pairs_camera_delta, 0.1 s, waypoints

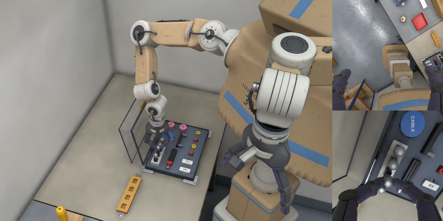R -34 146 1515, 0 70 71, 100 -5 5, 13, tips 0 -14 146, 0 16 146. L 172 141 714, -1 71 71, -66 -53 53, 126, tips 0 75 146, 0 -74 147. Base. Camera 1275, -1 -70 -71

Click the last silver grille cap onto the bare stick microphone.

R: position x=-1 y=+7 z=+7 rotation rx=-0.1 ry=+0.1 rz=-0.7 grip=-12 thumb thumb_x=+0 thumb_y=+10 thumb_z=-4 index index_x=+0 index_y=-15 index_z=-6 | L: position x=+0 y=-1 z=+0 | base forward=+0 left=+0 turn_left=+0.0
